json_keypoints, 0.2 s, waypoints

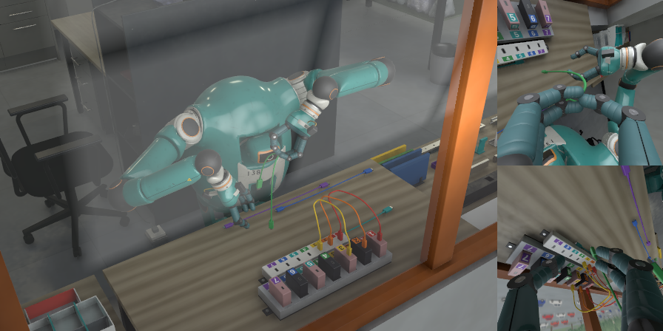R 405 -232 184, 9 42 -90, -75 63 22, 45, tips 0 -31 146, 12 31 147, -12 31 147. L 387 -109 333, 0 -70 -71, -31 -67 67, 0, tips 0 7 129, 12 -4 130, -12 -2 130. Base. Camera 1536 -898 1233, -71 43 -55, 54 84 -4
{"right": {"points": [394.2, -282.3, 292.0, 429.4, -252.4, 176.5, 380.6, -211.5, 190.7], "thumb": [0.0, -31.5, 145.9], "index": [11.5, 31.2, 147.0], "middle": [-11.5, 30.6, 146.9]}, "left": {"points": [387.7, -24.0, 418.6, 384.0, -115.3, 340.1, 390.2, -101.8, 326.7], "thumb": [0.0, 6.6, 129.4], "index": [11.5, -3.7, 130.3], "middle": [-11.5, -2.4, 130.3]}, "base": [0.0, 0.0, 0.000]}

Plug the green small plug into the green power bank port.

{"right": {"points": [394.2, -282.1, 292.0, 429.4, -252.2, 176.5, 380.6, -211.3, 190.6], "thumb": [0.0, -31.1, 145.9], "index": [11.5, 31.3, 146.9], "middle": [-11.5, 30.1, 146.8]}, "left": {"points": [387.7, -24.0, 418.7, 384.0, -115.3, 340.3, 390.3, -101.7, 326.7], "thumb": [0.0, -4.9, 121.0], "index": [11.5, 6.2, 124.2], "middle": [-11.5, 6.8, 124.3]}}
